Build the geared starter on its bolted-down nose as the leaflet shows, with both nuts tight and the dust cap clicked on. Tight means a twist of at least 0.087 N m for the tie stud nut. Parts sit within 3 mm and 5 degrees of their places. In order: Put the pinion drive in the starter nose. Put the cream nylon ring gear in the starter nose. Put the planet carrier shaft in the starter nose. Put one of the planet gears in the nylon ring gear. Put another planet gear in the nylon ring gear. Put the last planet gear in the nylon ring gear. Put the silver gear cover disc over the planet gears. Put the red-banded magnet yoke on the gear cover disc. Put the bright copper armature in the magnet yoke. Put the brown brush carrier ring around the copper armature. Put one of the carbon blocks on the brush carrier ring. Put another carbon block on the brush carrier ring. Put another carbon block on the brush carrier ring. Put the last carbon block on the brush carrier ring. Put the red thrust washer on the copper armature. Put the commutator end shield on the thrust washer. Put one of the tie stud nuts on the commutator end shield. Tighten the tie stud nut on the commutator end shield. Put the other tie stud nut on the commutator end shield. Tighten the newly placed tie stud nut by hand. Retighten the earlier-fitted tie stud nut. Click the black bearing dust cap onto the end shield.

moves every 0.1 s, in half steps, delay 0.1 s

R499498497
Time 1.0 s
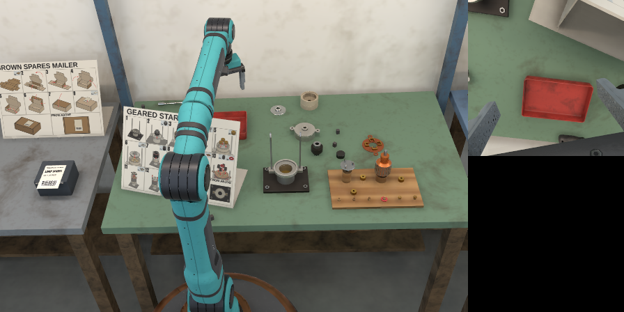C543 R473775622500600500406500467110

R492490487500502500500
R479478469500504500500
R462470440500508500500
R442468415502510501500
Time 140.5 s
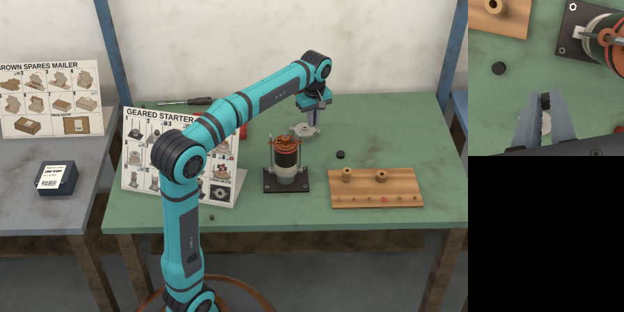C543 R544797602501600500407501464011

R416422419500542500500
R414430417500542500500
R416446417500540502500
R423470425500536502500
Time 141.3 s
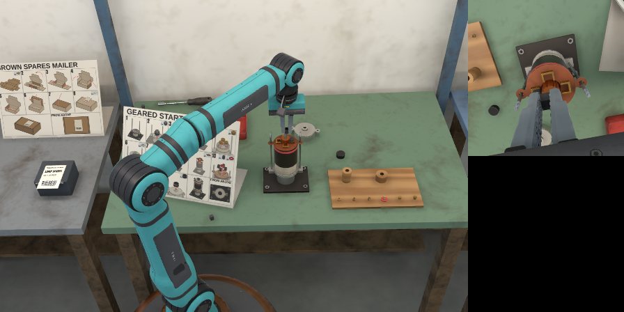C543 R521786580500600500400500502011

R496542494
hold
hold
R500498498
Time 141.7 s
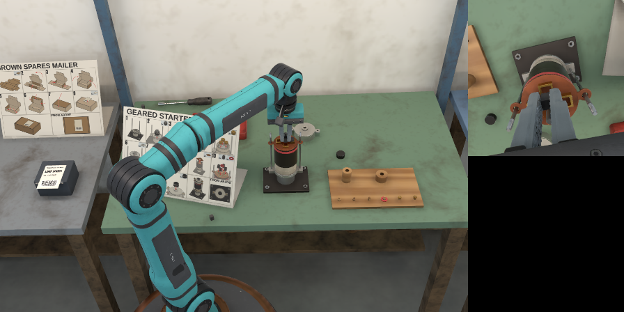C543 R521793579500600500400500503011

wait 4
R498502498
R498506498
R498510498
R500512496
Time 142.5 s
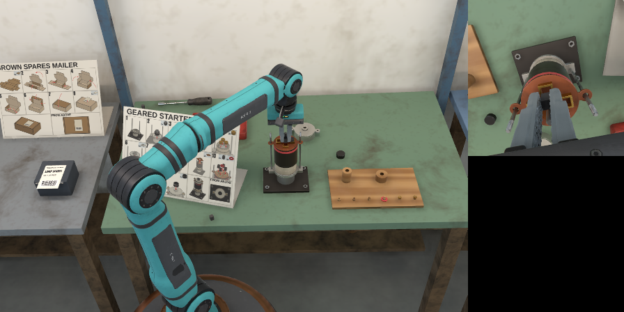C543 R521794579500600500400500503011

R500512496
R500512496
R498512498
R498512498
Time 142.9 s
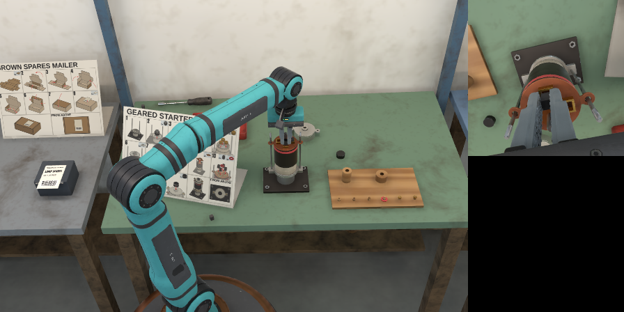C543 R521797579500600500400500503011

R498512498
R500510498
hold
hold
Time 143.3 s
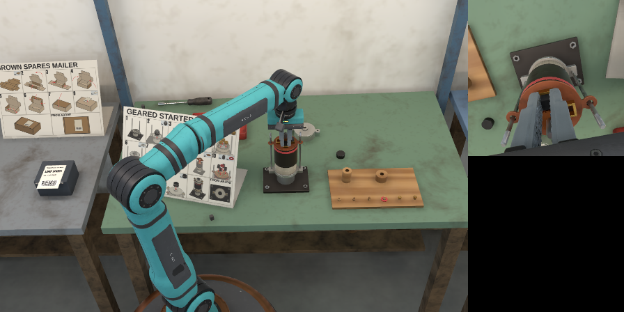C543 R521799579500600500400500503011

hold
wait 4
R498500498500500500510
R498500498500500500507
hold
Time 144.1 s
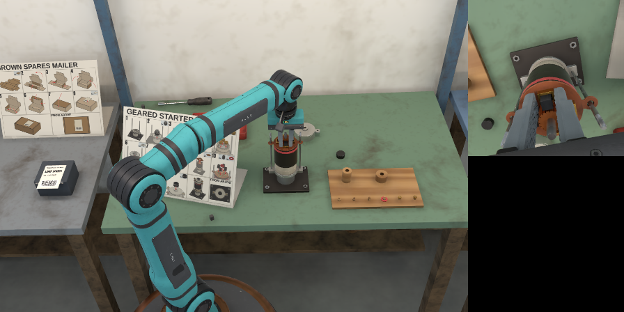C543 R521799579500600500400500503021

hold
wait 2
R500490496
R500464496
R498438496500502500500
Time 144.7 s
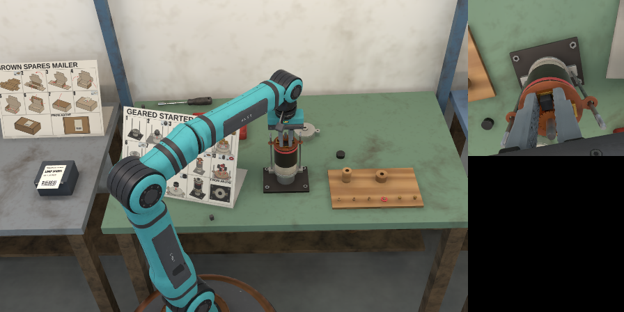C543 R521798579500600500400500503018

R490422494500510500500
R480426487500522500500
R459450476500546500500
R441478467500568500500
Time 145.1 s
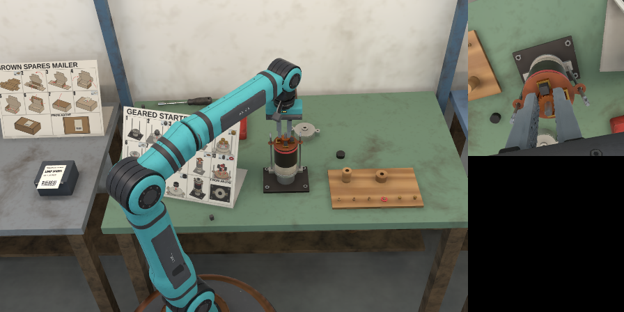C543 R518787578500600500401500515018

R425506461500584500500
R419526457500594500500
R418540455500596500500
R417548455500598500500
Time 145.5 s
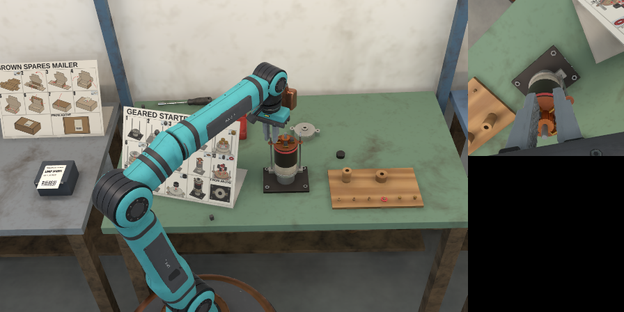C543 R507789572500600500417500555018

R416554453500598500500
R416556454500600500500
R415560453500598500500
R415562455500598500500
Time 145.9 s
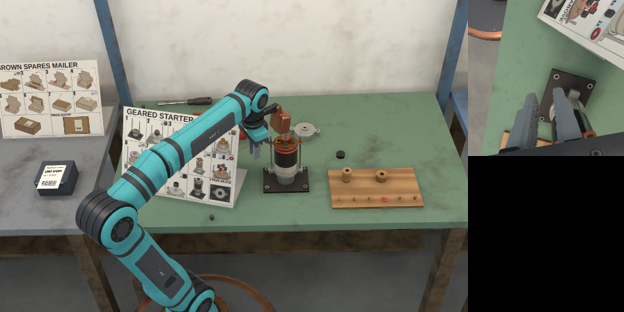C543 R494798565500600499460501591018

R416566455500598500500
R418568454502600500500
R419570455502598500500
R418570454500598500500
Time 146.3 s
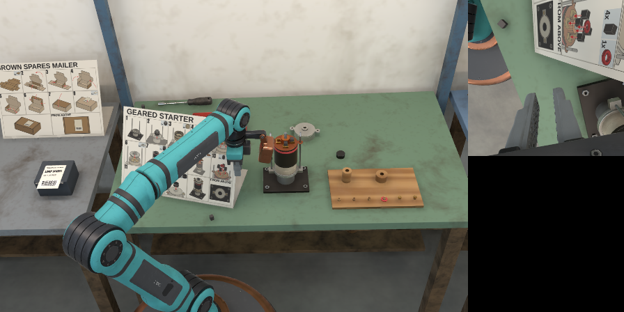C543 R480809558500600500515500599018

R418572455500598502500
R417574457501598502500
R419574458501596502500
R425572461500588500500
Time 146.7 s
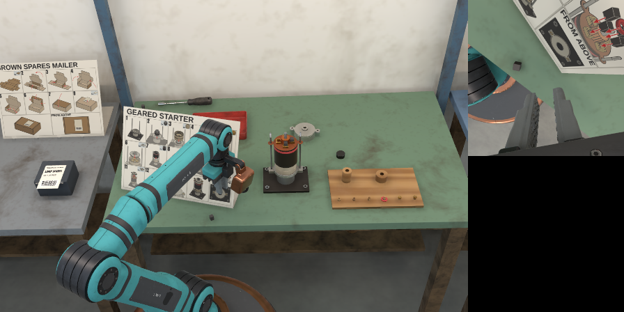C543 R464823550500600500571500571018

R443564469499570501500
R461552478499548502500
R481534488501526503500
hold
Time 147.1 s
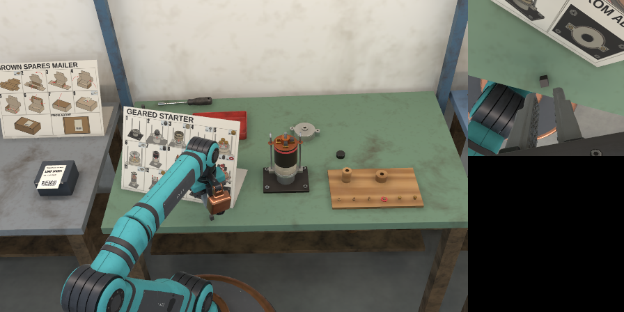C543 R456832545500600500590500544018

hold
hold
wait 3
R501498503
R503498504
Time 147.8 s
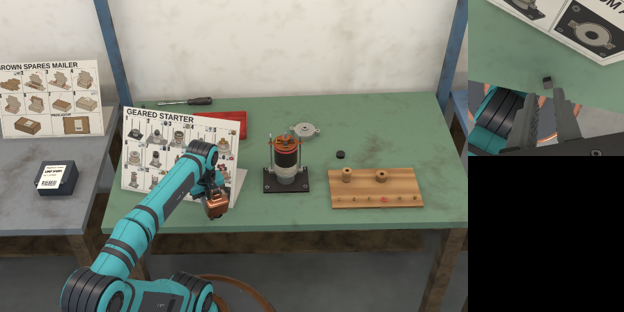C543 R456833545500600500590500543018

hold
hold
R502500501
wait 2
R500498500498500499508
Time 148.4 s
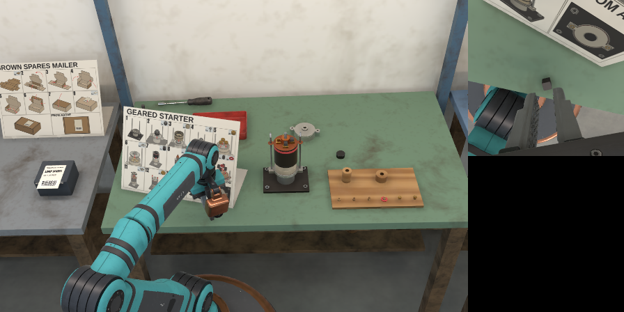C543 R456833546500600500590500543018

R500496500498498499500
hold
R502502501500498500500
R502526501
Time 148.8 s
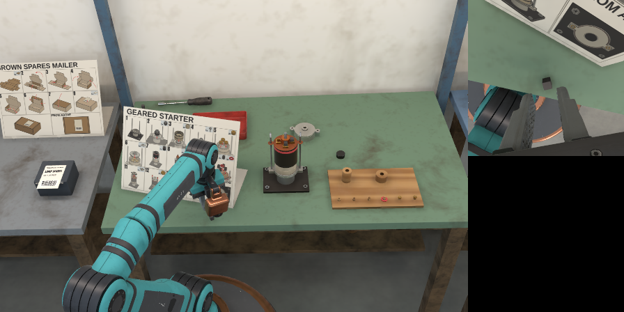C543 R456833546500600499590500543026

R502550501
R503566499
R503564499
R501546498
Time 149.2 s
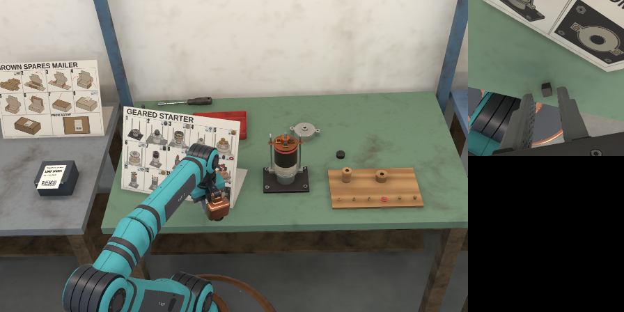C543 R456839546500600499590500544026

R500524500
hold
hold
hold
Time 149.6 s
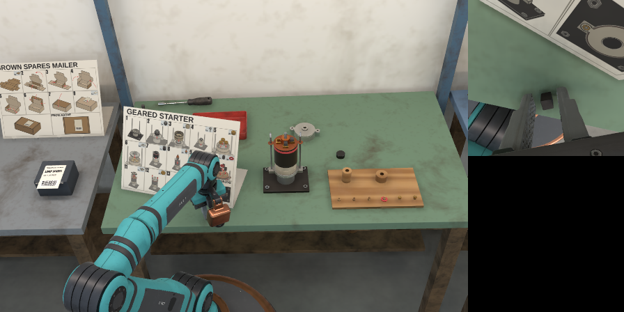C543 R456845546500600500590500544026

R500500500500500500474
hold
hold
R503498499
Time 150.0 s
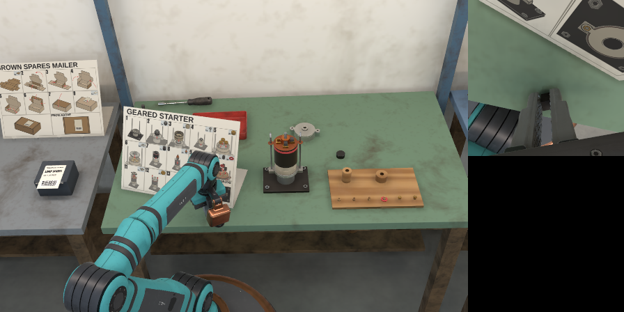C543 R456845546500600500590500544011

hold
hold
R502494501
R502470501
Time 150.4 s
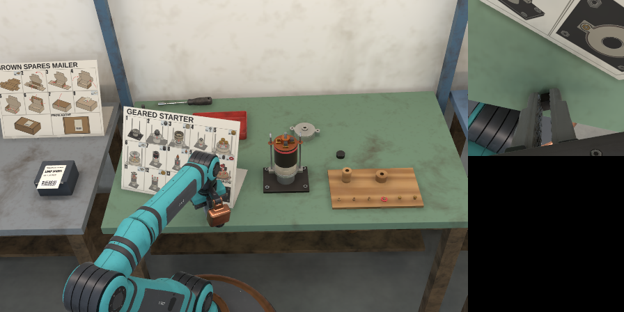C543 R456845546500600500590500544011

R504440502500498500500
R518414513502490501500
R537400525500480500500
R556394540500470500500
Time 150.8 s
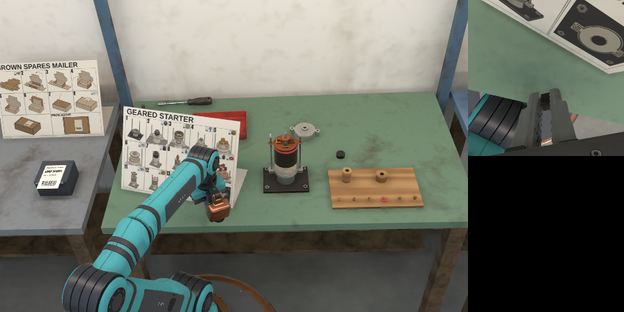C543 R457837546500600500589500545011

R572392548500464500500
R582394554500458500500
R587396557500456500500
R590400560498454499500
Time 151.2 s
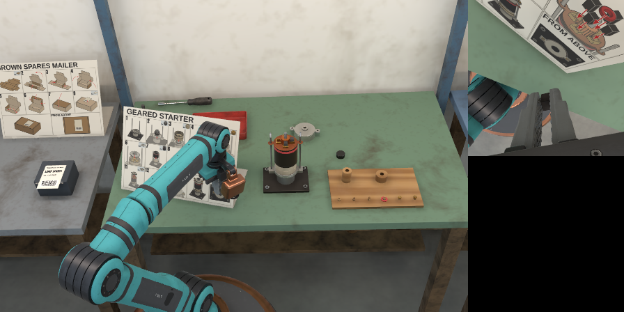C543 R467820553500600500579500561011

R593402561499452499500
R596406563500452500500
R596408562500450500500
R598412564500450500500
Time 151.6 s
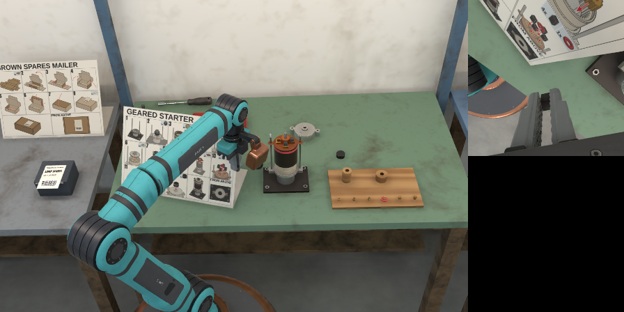C543 R484801565500600500557500582011

R596416564500450500500
R597422566500450500500
R597430564502450499500
R593446562501452497500
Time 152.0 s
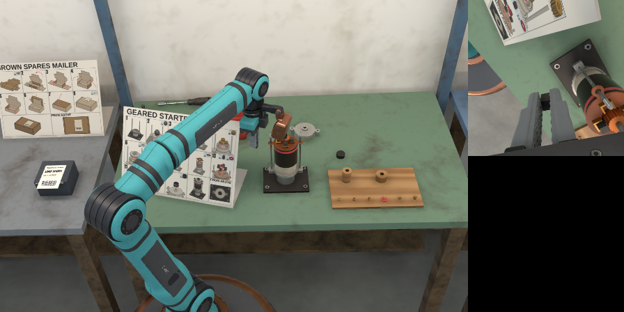C543 R497789574499600499535501594011

R586466554501456498500
R567500543500464500500
R547534529500474500500
R526556516
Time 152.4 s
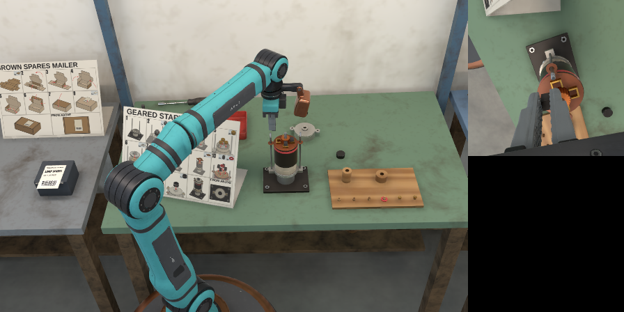C543 R512783584500600500510500600011

R510564505
R502546500
hold
hold
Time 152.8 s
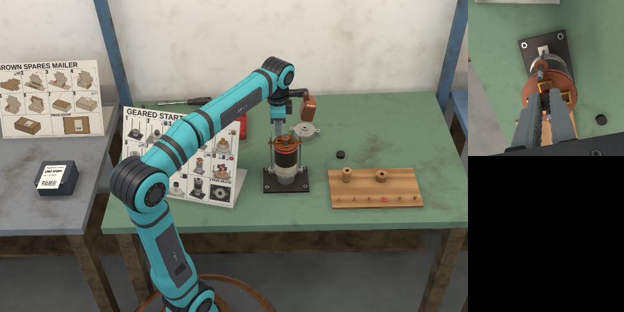C543 R515792586500600499503501600011

R498500498
hold
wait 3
R498496494
hold
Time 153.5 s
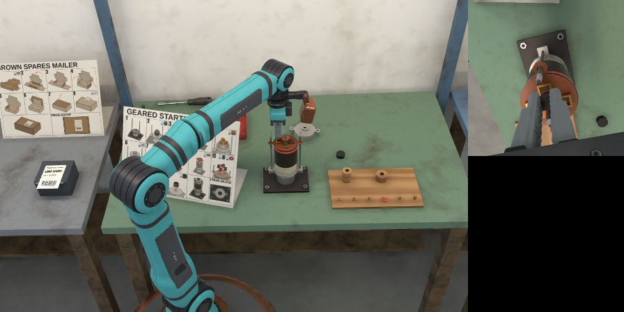C543 R515794586500600500504500600011

hold
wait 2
R498500498
R498504498
R498508498
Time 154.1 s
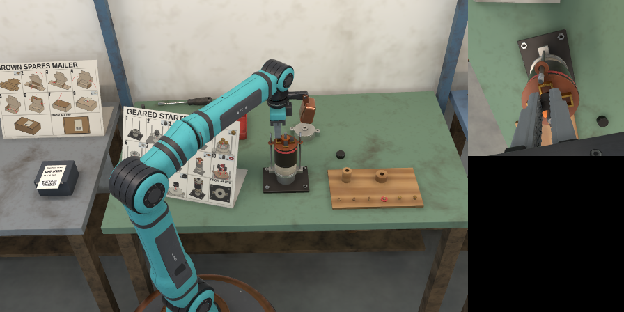C543 R515794586500600500504500600011

R498510496
R498512496
R498512496
R498512498
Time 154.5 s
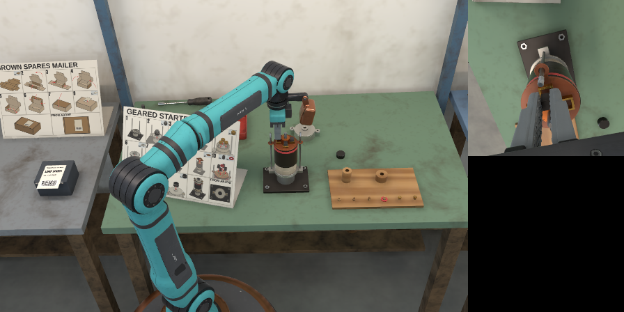C543 R515795585500600500504500600011

R498512498
R500512498
R500512498
hold
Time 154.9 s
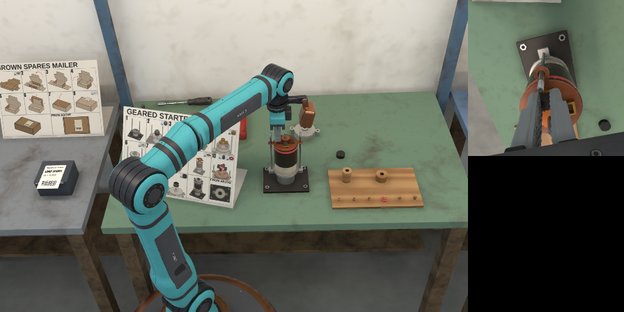C543 R515798586500600500504500600011

hold
hold
R498498496500500500510
R498498496500500500507
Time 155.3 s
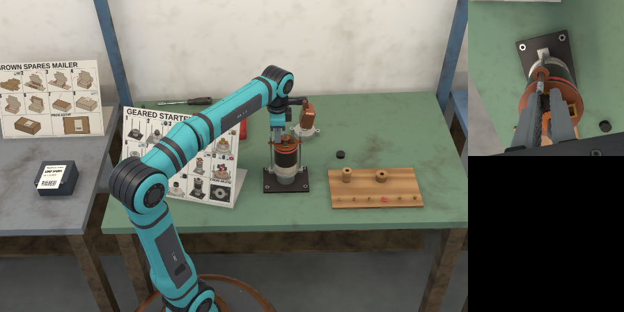C543 R515799586500600500504500600017

hold
hold
hold
R500480498
R500450498
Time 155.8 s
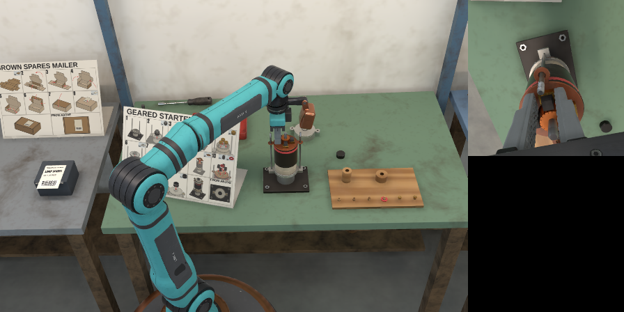C543 R515799585500600499504501600018

R496424502500496500500
R488414506500490500500
R469426521500470500500
R445446541500446500500
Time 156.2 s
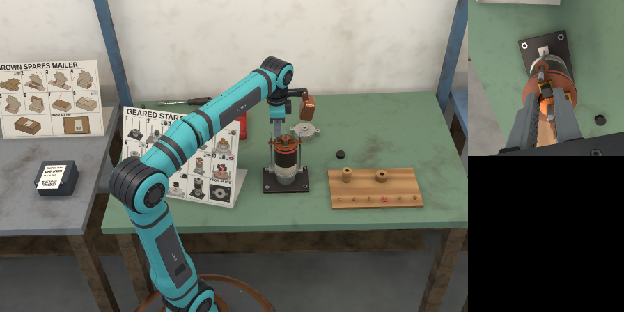C543 R514789586500600499502501600018

R423468558500426500500
R410486569500414502500
R406500571502408502500
R403508574501406503500
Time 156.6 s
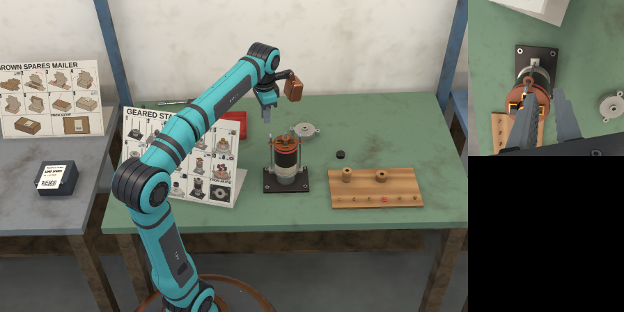C543 R504783595500600499466501594018

R403514574500404504500
R402518576498404503500
R403520574496404504500
R402522573495406504500
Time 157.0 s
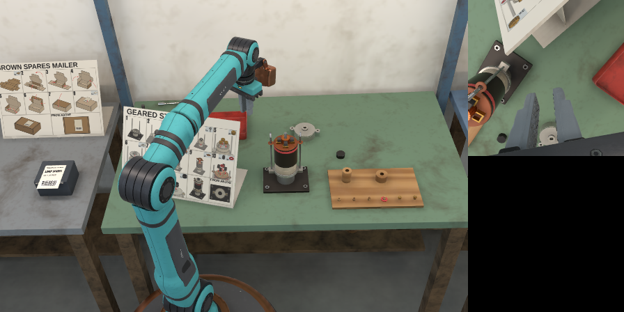C543 R488785607500600498422501563018

R402524575496406505500
R403526574495406504500
R404528574494404502500
R405528573492404501500
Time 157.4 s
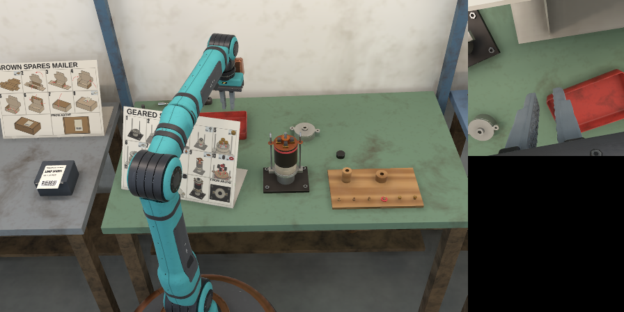C543 R472789620500600495401501513018

R405530575492404500500
R406530575494406499500
R407532575494406498500
R407532574495406498500
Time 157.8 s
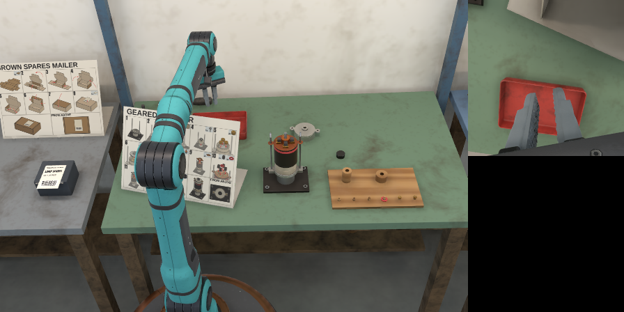C543 R457794632505600491409501460018

R407534576495406497500
R406534578495406496500
R405534577496404496500
R405536577498404497500
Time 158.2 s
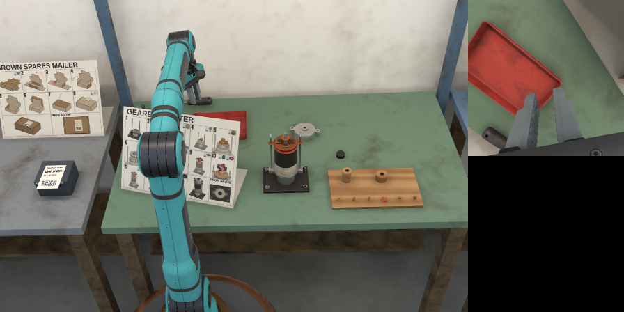C543 R442799645511599492443500418018

R405536578498406496500
R406536579501406497500
R405538578502406498500
R403538578502406498500
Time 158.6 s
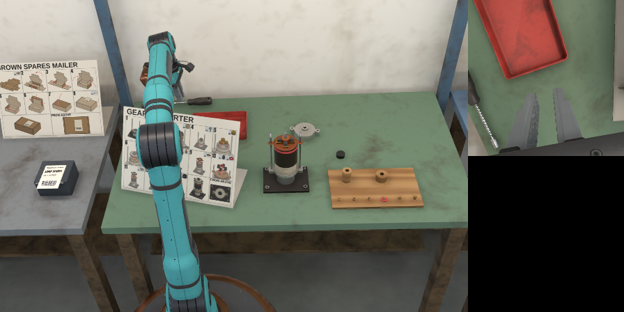C543 R424806660517599500501500400018

R404540580502406500500
R403540580500406500500
R404542579500406500500
R402542579502406501500
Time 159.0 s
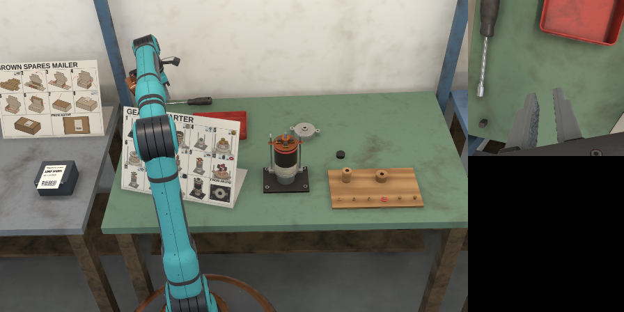C543 R410812672515598508546500411018

R400546578502404501500
R401548576501404501500
R402552576501406502500
R404556574501410502500
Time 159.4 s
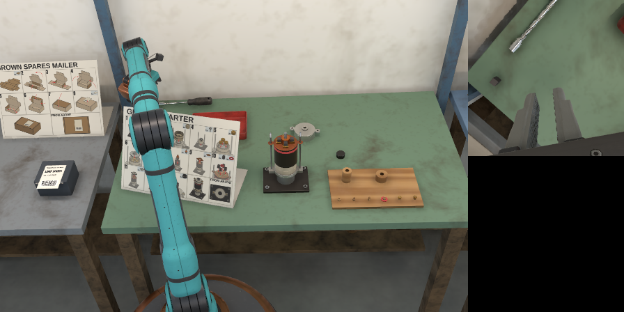C543 R394820685509599515586500449018

R420556563501424502500
R441556544500444500500
R467542525502466500500
R485524509
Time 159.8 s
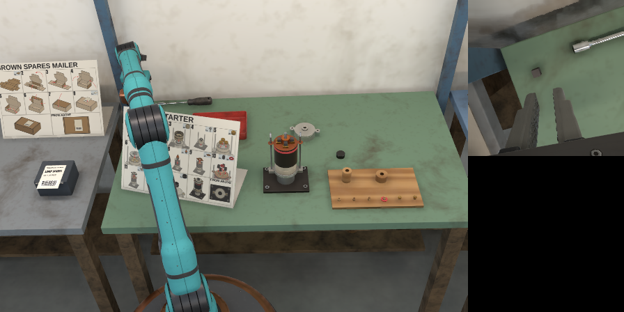C543 R379831697501599517600500495018

hold
hold
hold
hold
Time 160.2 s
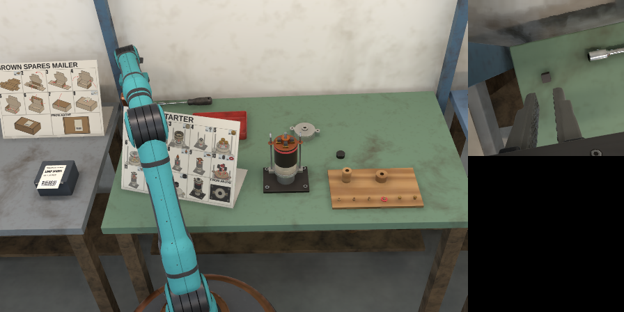C543 R378833698500598518600500499018

hold
R502498498
hold
R502498500
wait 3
R500500498500500500508
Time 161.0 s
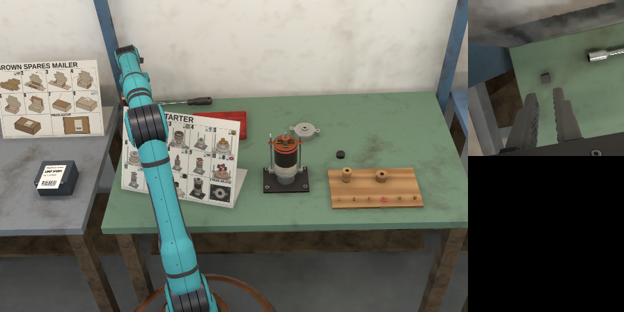C543 R378833698500598517600500499018

R502512504500498500500
R502528510
R502542512
R502546510500498500500
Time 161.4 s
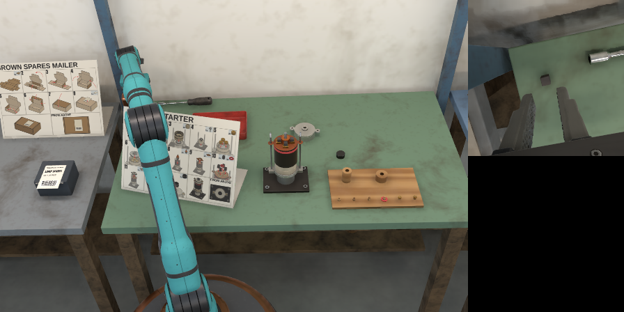C543 R379835699500598517600500500026

R500540504
R500532500
R500522498
R500516498
